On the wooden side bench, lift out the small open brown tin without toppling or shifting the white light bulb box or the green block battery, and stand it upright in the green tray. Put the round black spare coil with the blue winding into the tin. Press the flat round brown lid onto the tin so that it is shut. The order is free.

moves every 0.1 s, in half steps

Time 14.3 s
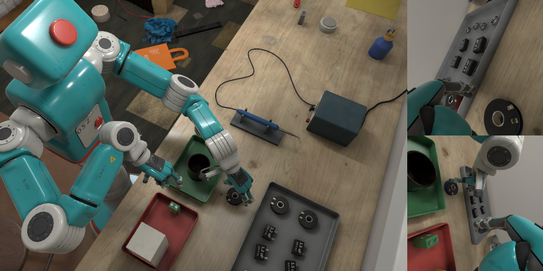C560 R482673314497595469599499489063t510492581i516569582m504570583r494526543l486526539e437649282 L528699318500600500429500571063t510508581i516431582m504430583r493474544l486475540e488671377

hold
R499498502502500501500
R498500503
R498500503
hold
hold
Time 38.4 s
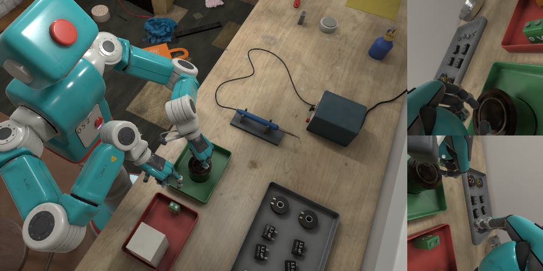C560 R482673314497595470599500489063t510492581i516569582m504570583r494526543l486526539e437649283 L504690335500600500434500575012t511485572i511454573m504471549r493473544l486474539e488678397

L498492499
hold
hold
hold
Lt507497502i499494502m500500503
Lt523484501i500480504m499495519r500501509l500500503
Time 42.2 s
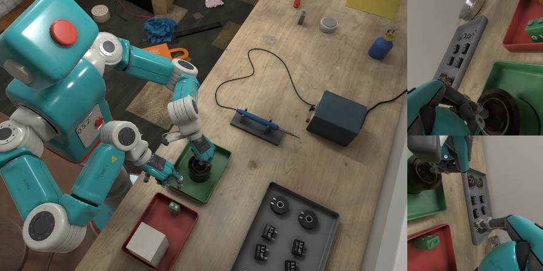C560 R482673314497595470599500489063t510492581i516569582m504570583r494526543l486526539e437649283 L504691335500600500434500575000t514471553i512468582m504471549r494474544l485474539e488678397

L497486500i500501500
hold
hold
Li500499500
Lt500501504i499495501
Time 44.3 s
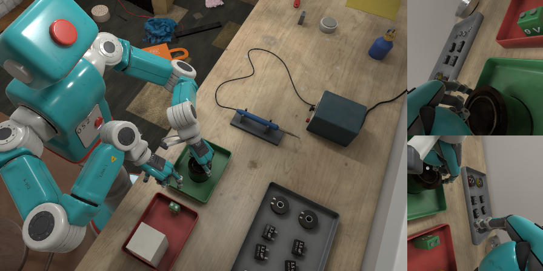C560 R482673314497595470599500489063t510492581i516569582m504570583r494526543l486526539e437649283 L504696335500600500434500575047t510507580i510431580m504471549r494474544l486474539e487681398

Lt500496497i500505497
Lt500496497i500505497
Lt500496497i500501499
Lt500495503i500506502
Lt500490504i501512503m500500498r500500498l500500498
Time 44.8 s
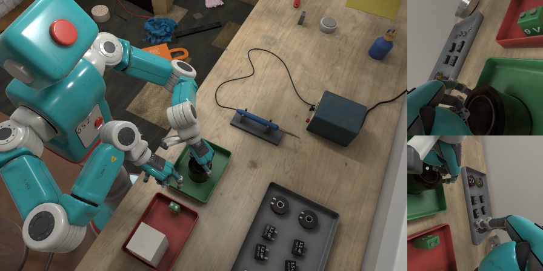C560 R482673314497595470599500489063t510492581i516569582m504570583r494526543l486526539e437649283 L504696335500600500434500575042t510504577i510433577m504471549r494474544l486474539e487681398

Lt500487504i501517502
Lt500486502m500500498l501500498
Lt500485501i500514500m500500498r500500498l501500498
Lm500500498
L499498502i501514499m500500498r500500498
L499494502m500500498r500500498l500500498
L499490502
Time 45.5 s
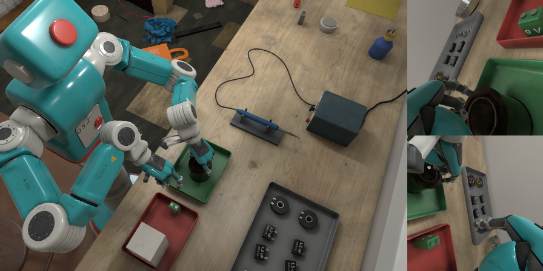C560 R482673314497595470599500489063t510492581i516569582m504570583r494526543l486526539e437649283 L504696335500600500434500575041t510504580i510436579m504471545r494474540l487474536e487680398

L499488502
L498488503m500500498r500499499l500499499
L496492502
L497494500
hold
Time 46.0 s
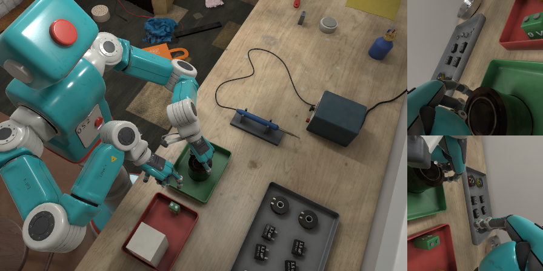C560 R482673314497595470599500489063t510492581i516569582m504570583r494526543l486526539e437649283 L504694335500600500434500575041t510504580i510436578m504471543r494473538l486473534e487680398

hold
hold
hold
L497504500
L497510500
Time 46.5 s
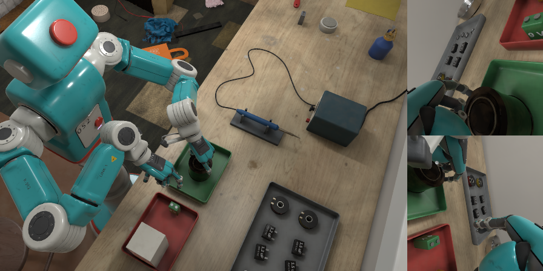C560 R482673314497595470599500489063t510492581i516569582m504570583r494526543l486526539e437649283 L504694335500600500434500575041t510504580i510436578m504471542r494473538l486473534e487680398

L497510500499500502500t501485500i500514500m500499499r499499499l500499500
L497508500
L497506500
hold
hold
Lt501490501i501512501
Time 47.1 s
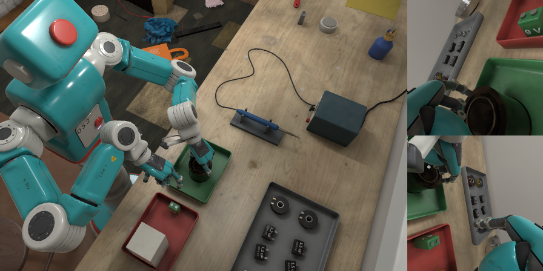C560 R482673314497595470599500489063t510492581i516569582m504570583r494526543l486526539e437649283 L504696335499600500434500575042t511504579i510434578m504470541r493472537l486472534e487681398

Lt500497500i500504500
Lt500501501i500499501
Li500498502
hold
L497498500i500500501
Lt500499500
hold
Lt500499500
hold
L497494500t500498500
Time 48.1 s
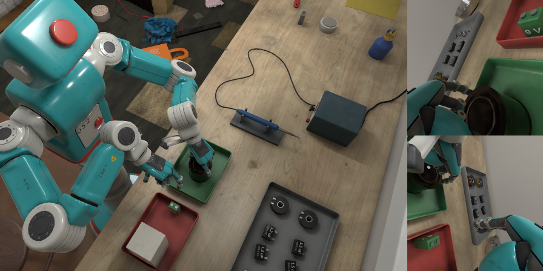C560 R482673314497595470599500489063t510492581i516569582m504570583r494526543l486526539e437649283 L504696335499600500434500575044t511505580i510433580m504470541r493472537l486472534e487681398

L496480502
L495462507
L492446526e514472512
L488438548t499502500i500499500m500501503r500501503l500501502
L484436565t499503500i500498500m500500504
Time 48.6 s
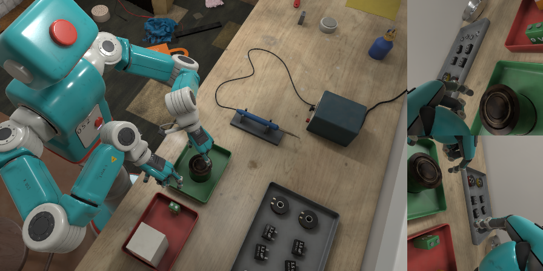C560 R482673314497595470599500489063t510492581i516569582m504570583r494526543l486526539e437649283 L503686340500600500434500575042t511504580i509433580m504470542r493472538l486473534e489676401

L483440569t499504500m500500504l500501504
L487454557m500500504r500501502l500500502
L491468538r500501502l500500502
L495482518m500501503
Lr500500501
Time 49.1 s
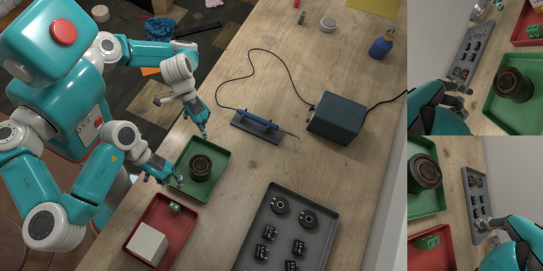C560 R482673314497595470599500489063t510492581i516569582m504570583r494526543l486526539e437649283 L500675353500600500434500575047t510508580i509431580m504471548r493474542l485473538e489670410

Lr500500501
hold
Lr500500501
hold
hold
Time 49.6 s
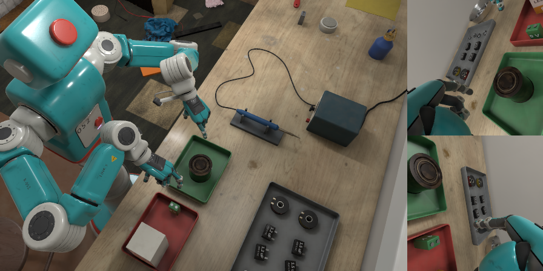C560 R482673314497595470599500489063t510492581i516569582m504570583r494526543l486526539e437649283 L500675353499600500434500575047t510508580i509431580m504471549r493474543l485473538e489670410

R496498499
hold
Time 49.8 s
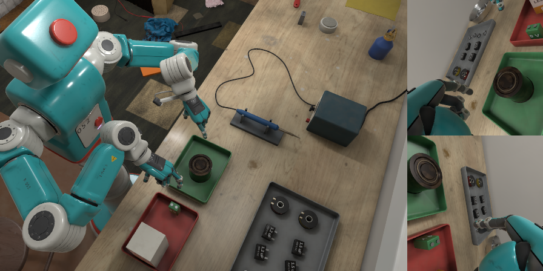C560 R482673314497595470599500489063t510492581i516569582m504570583r494526543l486526539e437649282 L500675352499600500434500575047t510508580i509431580m504471549r493474543l485473538e489670410

hold
hold
hold
hold
hold
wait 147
done
